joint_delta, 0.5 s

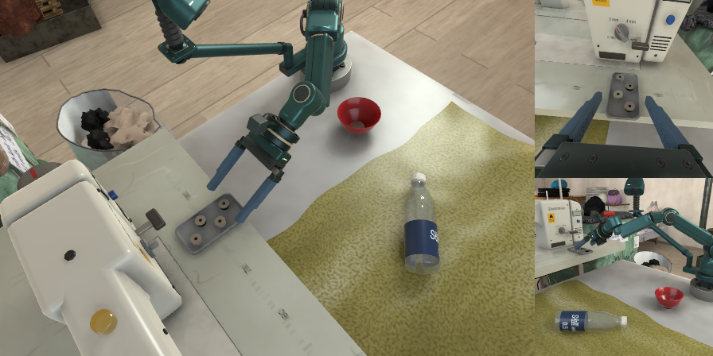R joints 47 52 63 -69 38 -90, 258 -495 840, 0 -85 -53, -100 0 0, 80. Camera 615 -615 1442, -48 28 -83, 62 78 -9

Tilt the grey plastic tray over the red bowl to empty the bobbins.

R519579409516488470500
